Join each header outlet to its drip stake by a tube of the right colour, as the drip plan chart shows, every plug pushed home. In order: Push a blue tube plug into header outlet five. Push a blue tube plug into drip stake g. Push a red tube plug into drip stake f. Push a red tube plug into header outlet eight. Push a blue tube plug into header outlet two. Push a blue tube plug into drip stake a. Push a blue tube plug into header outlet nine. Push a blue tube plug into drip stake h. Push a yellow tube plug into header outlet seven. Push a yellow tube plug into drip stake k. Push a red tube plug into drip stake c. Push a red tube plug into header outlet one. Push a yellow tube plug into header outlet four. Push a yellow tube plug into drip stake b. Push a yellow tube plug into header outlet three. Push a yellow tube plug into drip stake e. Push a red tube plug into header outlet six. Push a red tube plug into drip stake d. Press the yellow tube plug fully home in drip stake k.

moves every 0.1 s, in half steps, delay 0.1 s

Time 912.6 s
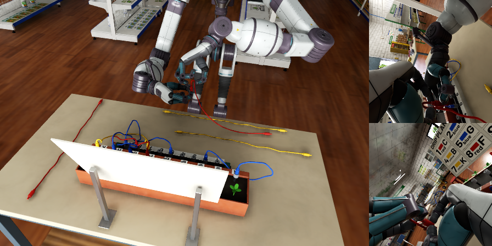C542 R515656477600500506506500400000t525545632i527571634m509556579e469689609 L512646477504574433600500506012t524465634i526419635m509446593e647620523

L497532489490502499500
L498524493492500500500
L498516496
Lm499499503
Lm499499504
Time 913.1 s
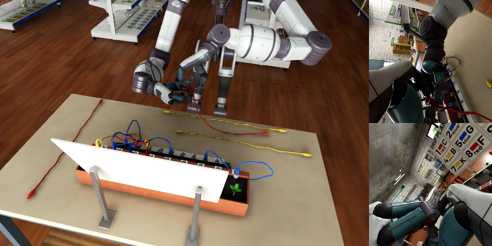C542 R515657477600500506506500400000t523545632i527571634m509556579e470689609 L511651475504570429600500505012t524465633i526419635m509447590e647624524

Lm500498504
Lm500498505
hold
hold
hold
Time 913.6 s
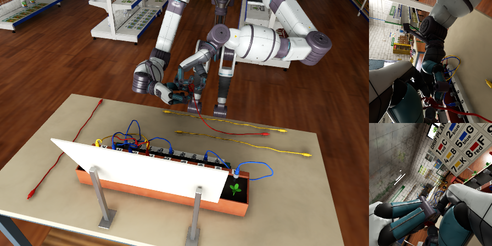C542 R515657477600500506506500400000t523545632i527571634m509556579e470689609 L511651475504570429600500505013t524465633i526419635m508445592e647624524

Lt500496500i500504500m500500501
Lt500495500i500505500
hold
Li501505500m500500501
Rt503512494i503488494 Li501505500
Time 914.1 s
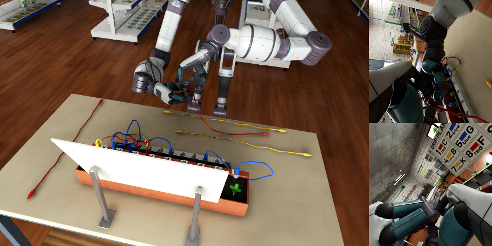C542 R515657477600500506506500400000t523545632i527571634m509556579e470689609 L511651475504570429600500505008t524462634i526423635m508446592e647624524

Li501505500
Lt500496499i500499500
Lt500499499i500501499
Lt500495498i500505498m500500501
Lt501490495i502511495m500500497
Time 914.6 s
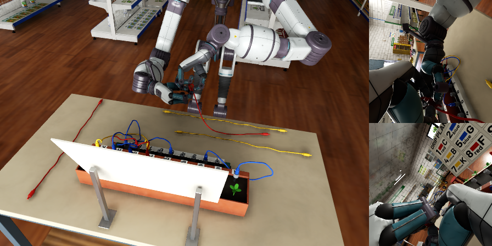C542 R515656477600500506506500400000t523545632i530570635m509556579e470689609 L511651475504570429600500505006t524462634i527425636m508446591e647624524

Lt502484493i503515493m500500496
Lt502484493i503514493m500500496
Lt501485493i502513494m501500496
Lt501485493m501500496
Lm500500496
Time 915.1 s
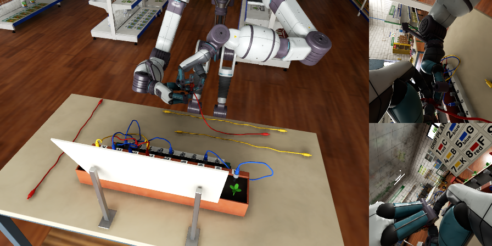C542 R515657477600500506506500400000t522545632i530570635m509556579e470689610 L511651475504570429600500505000t524458633i528432633m509445584e647624524

Lt502485493i502512495m500500497
Lm500499497
hold
Lt502484493i502513494
hold
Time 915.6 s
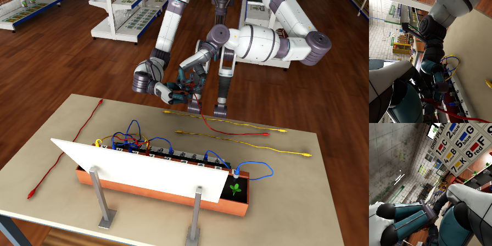C542 R515657477600500506506500400000t522545632i530570635m509556579e470689610 L511651475504570429600500505000t524458633i528432634m509444579e647624524

hold
hold
hold
hold
hold
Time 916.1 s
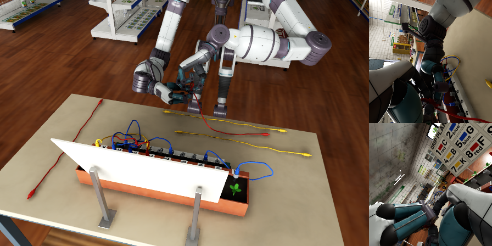C542 R515657477600500506506500400000t522545632i530570635m509556579e470689609 L511651475504570429600500505000t524458634i528432634m509444579e647624524

hold
L500500500
hold
hold
hold
L500500500
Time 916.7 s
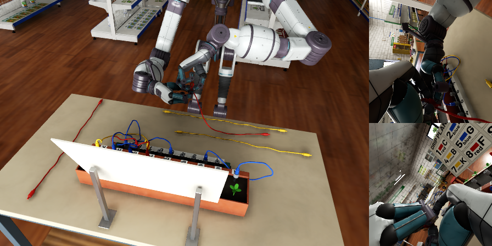C542 R515656477600500506506500400000t522545632i530570635m509556579e470689609 L511651475504570429600500505000t524458634i528432634m509444579e647624524

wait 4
Rt503509497i499491496m500500499 Lt502486493i502511494m500500501
Rt503505499i498494498 Lt501494497i501502498m500501506
Rt503505498 Lt500504500i499491500m500502510
Rt503507498i500493497 Lt500508501i498487501m500500508
Rt503509497i501492496 Lt500508501i498487501m499499509
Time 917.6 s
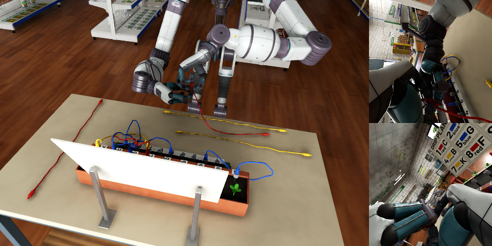C542 R515656477600500506506500400000t522544633i527570636m509556578e469689609 L511651475504570429600500505000t524458634i527429634m509446584e647624524

Rt503510496i502490495 Lt500506499i499493501m499499509
Rt503512495i502488494 Lt500501498i500498500m499500509
Rt504513494i503487493 Lt500499499i500501500
Rt504514493i503486492 Lm500499504
hold
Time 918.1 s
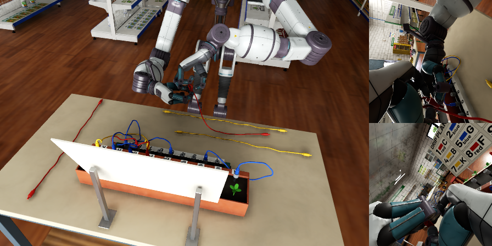C542 R515657477600500506506500400000t522545633i527570636m509556578e470689609 L511651475504570429600500505013t524466633i526418635m508446595e647624524

hold
L501502501503500500500m500500501
L504496504506500500500
L504484507508500500500m501500500
L504476507508498500500m501500499
